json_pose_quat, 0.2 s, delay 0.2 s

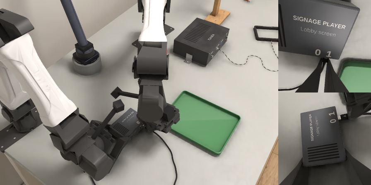R 305 -140 18, -4 65 -76, 100 5 0, 65. L 361 -68 20, 24 3 -97, -2 100 3, 10. Camera 673 -446 695, -47 50 -73, 74 67 -1
{"right": {"position": [0.305, -0.140, 0.018], "rotation": [0.253, -0.646, -0.680, -0.238], "gripper": 0.065}, "left": {"position": [0.361, -0.068, 0.020], "rotation": [0.120, -0.009, 0.993, 0.015], "gripper": 0.010}}

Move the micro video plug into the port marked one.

{"right": {"gripper": 0.055}, "left": {"position": [0.361, -0.069, 0.024], "rotation": [0.120, -0.009, 0.993, 0.012], "gripper": 0.000}}
